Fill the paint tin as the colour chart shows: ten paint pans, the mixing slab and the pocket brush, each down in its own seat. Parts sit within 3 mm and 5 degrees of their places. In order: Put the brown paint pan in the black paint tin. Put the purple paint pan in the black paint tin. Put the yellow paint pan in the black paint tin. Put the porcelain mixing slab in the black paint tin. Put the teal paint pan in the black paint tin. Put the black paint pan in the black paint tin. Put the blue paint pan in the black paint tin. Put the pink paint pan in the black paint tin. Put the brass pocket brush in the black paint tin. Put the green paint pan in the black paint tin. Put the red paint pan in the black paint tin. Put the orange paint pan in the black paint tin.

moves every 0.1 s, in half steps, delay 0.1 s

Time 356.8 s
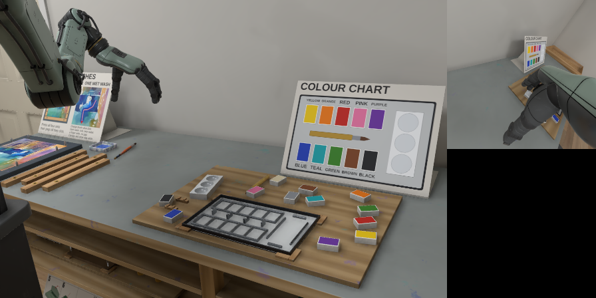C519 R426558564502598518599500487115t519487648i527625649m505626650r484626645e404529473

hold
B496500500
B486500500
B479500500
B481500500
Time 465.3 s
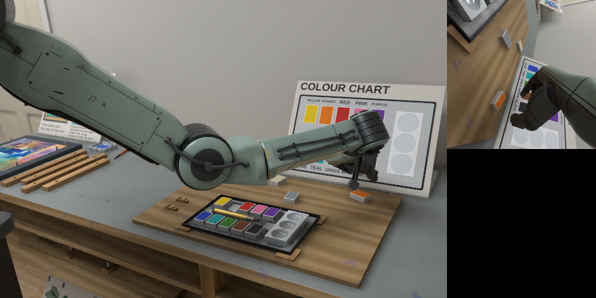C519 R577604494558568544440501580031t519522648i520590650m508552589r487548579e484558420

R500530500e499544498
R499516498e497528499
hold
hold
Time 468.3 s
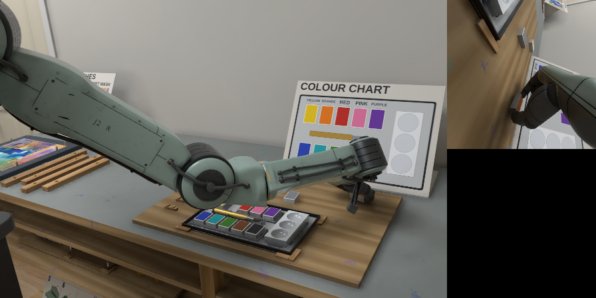C519 R577616494558568544440501580023t520527648i520585650m508553579r487549571e484566420

R479462500499508498500
R464470501500514500500
R454482502500518500500r499502499
R446490501499522498500
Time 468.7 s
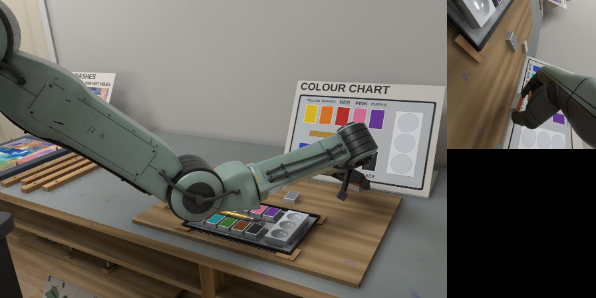C519 R572608494562568538446501584023t519527648i520585650m508554576r487550568e474576419

R440494502499526498500
R433498502499528498500
R422500503499530498500
R413502503497534499500
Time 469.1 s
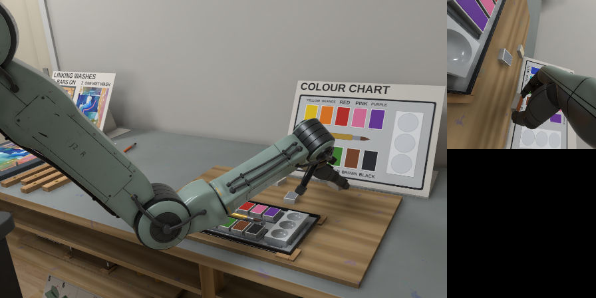C519 R558607494569568525464503593023t519527648i520585650m508554576r486552567e455588417

R409502503497538499500
R409500503497538499500
R411500502497538499500
R412500501497538499500
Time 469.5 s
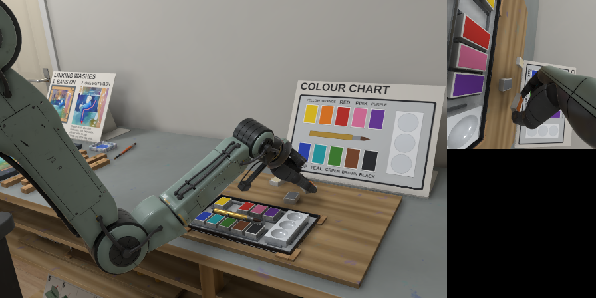C519 R541607493573568506488505599023t519527648i520585650m508554576r486552567e440594415

R411502502497538499500
R411502502498538501500
R413500503498538501500
R413502503496538502500
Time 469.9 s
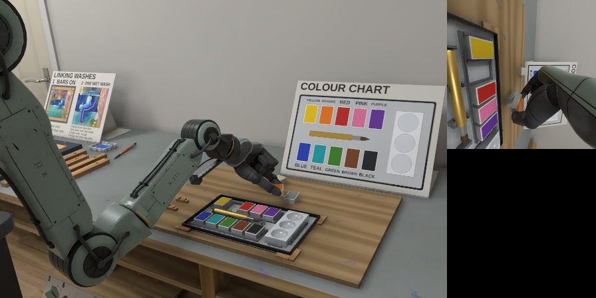C519 R521607492572568484517506598023t519527648i520585650m508554576r486552567e426597412

R418504503496538502500
R422508503496536502500
R436516503496528502500
R454524502496520502500
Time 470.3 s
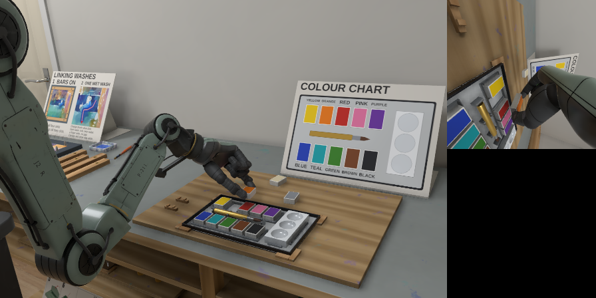C519 R502608492564568464544507590023t519527648i520585650m508554576r486552567e421598414

R473520501496514502500
hold
hold
hold
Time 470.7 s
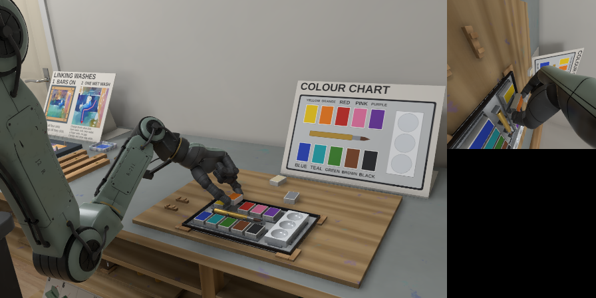C519 R495611492559567456553508584023t519527648i520585650m508554576r486552567e419598415

R501512502498498501500
R501522502496498502500
R501520502
R501514502
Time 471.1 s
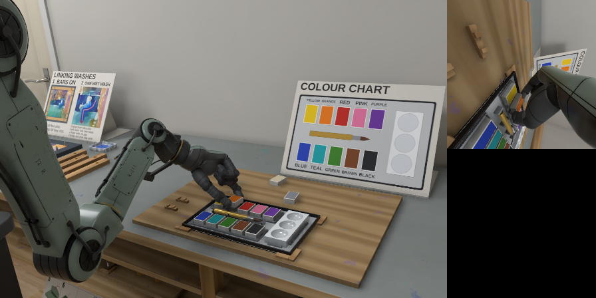C519 R495614492559567455552510585023t519527648i520585650m508554576r486552567e419598415

R500510500
R500508500
hold
hold
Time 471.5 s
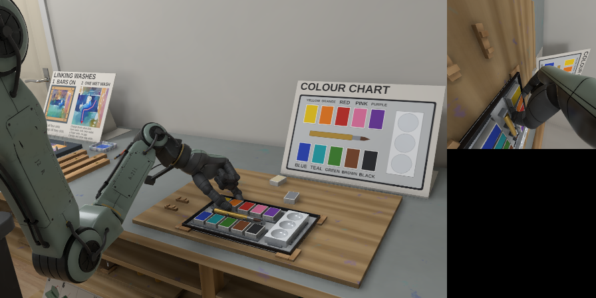C519 R495616492559567455552510585023t519527648i520585650m508554576r486552567e419598415

Rt501508499i501493499
R500502500501500502500t500503500i500498500
R501502502502500504500t500499500i500501500
hold
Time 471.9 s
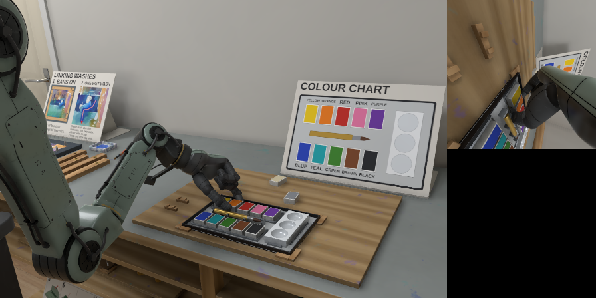C519 R495616492558568456552510585025t519525649i519586650m508554576r486552567e419598415

R503500501501500502500i500501500
R503498501t500499500i500502500
R501492502499500498500t500498500i500504500
R501482502498500496500t500498500i500505500
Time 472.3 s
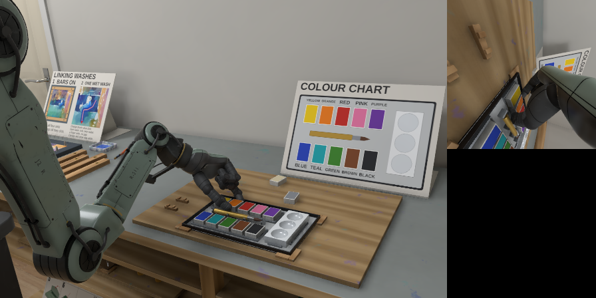C519 R496616492558569456552510585027t519524649i520586650m508554576r486552567e419598415

R500468500
R498460496i500502500m500499505r500498504
R496474497m500498508r500499506
Rm500498509r500499506
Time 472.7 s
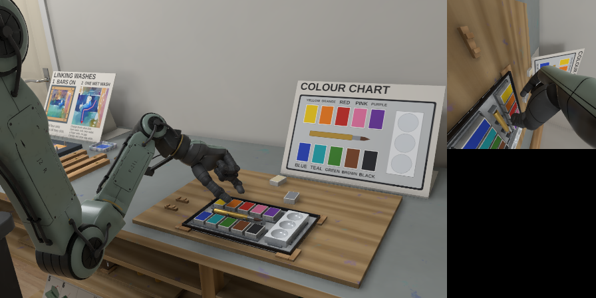C519 R495609492559568456552510585030t519523649i520590650m508552581r486551571e420597417

R500500500m500500507r501499506
Rm500501505r501498505
R500498500t501497500i500502500m500501503r500498505
R500490500t501494500i500505500m500500502r500499503
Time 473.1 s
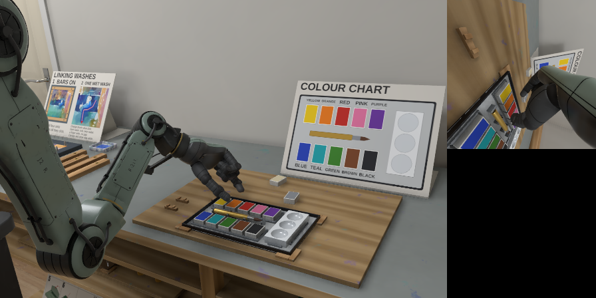C519 R495609492559568456552510585030t519522649i520591650m508552588r487549577e420597417

R499480498499498498500t500491500i500508500
R496466493t500490500i500510500
R490452485500500500500t500489500i500511500
R480440475t500489500i500511500
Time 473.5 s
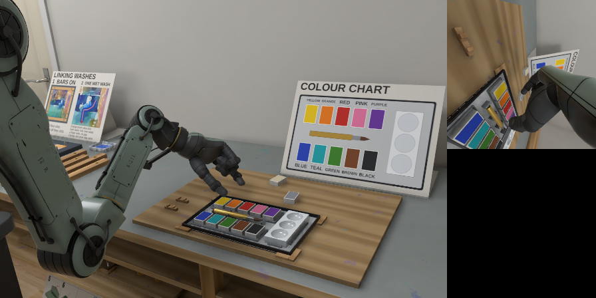C519 R495603491560567456552510585045t519512649i520601650m508552589r487548580e420597418

R472434465t500489500i500510500
R466438457t500490500i500509500
R461444453
R459450449
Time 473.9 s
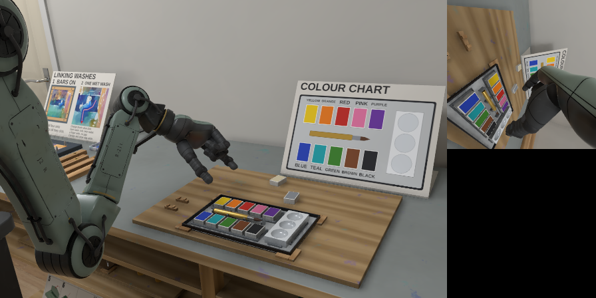C519 R487588482560568457551509585067t520497649i519615650m508552589r487548580e419597417

R457454444
R457458444
R458462447
R467472459
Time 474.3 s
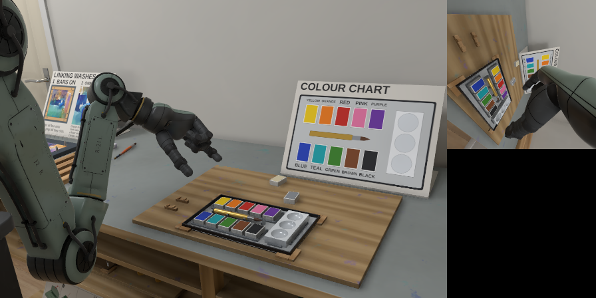C519 R477578470560568457551509585068t520497649i519616650m508552589r487548580e416598413

R479482473
R491492487
R497498495
hold
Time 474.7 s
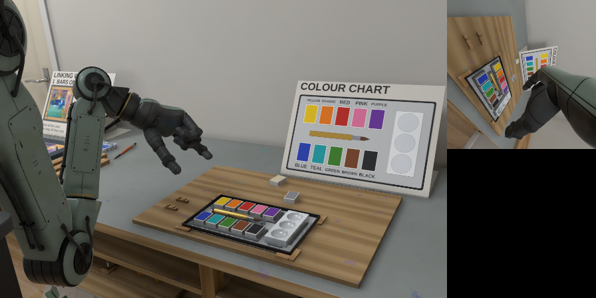C519 R475576466560567456552510585068t520497649i519616650m508552589r487548580e416598412

hold
hold
hold
hold
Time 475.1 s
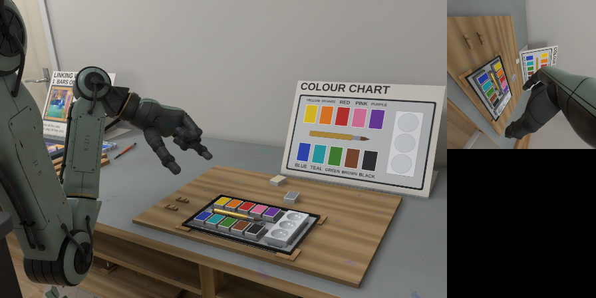C519 R475576466559567456552510585068t520497649i519616650m508552589r487548580e416598413

hold
hold
hold
hold
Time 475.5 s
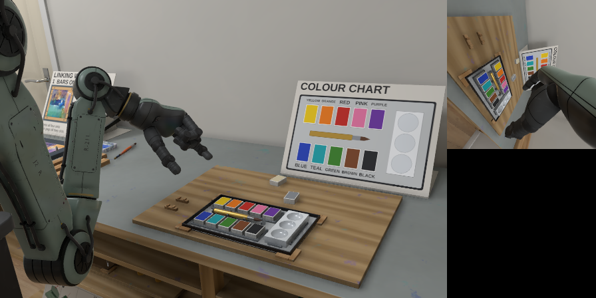C519 R475576466559567456552510585068t520497649i519616650m508552589r487548580e416598413

done
